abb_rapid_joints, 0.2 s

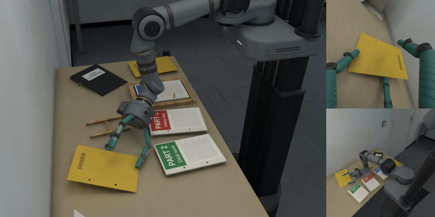R joints -28 23 93 97 108 88 -125, 637 315 47, 55 74 -39, 22 32 92, 126. Torso joints 869. Base. Camera 684 1141 814, -19 -79 -58, -97 23 0
MoveAbsJ [-27.8,23.4,93.1,97.4,107.7,88.4,-124.7], vmax, fine, tool0;
g_MoveTo 126.1;
Set_torso [869.4];
Set_base [0.0,0.0,0.0];

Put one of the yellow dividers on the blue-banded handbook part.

MoveAbsJ [-25.9,23.2,96.0,94.1,102.0,93.6,-122.1], vmax, fine, tool0;
g_MoveTo 123.2;
